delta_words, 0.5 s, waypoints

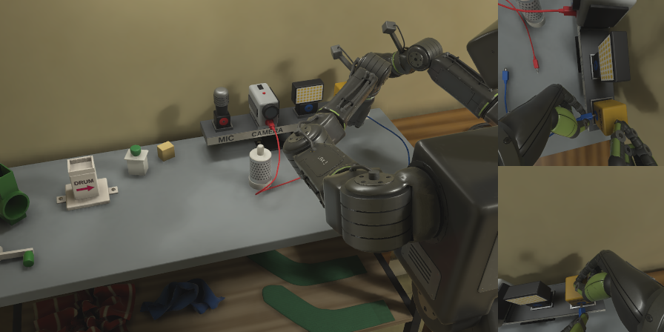R 266 776 1365, -74 68 0, 9 11 99, 0, tips 17 42 122, 17 52 123, 6 44 71, -10 40 63, -21 39 57. L 268 820 1301, 35 56 75, 61 -75 27, 2, tips 16 -34 124, 16 -57 126, 7 -45 65, -10 -42 58, -22 -41 52. Base. Camera 926, 0 61 79, 100 0 0

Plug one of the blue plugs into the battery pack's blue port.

R down 12 near 4 tipnear 1 tipright 1t500508498i501493498m500500494r500500496l500500496 L away 8 cw 1 close 2t502490497i501510497m500500499r500500500l501500499 B500500500
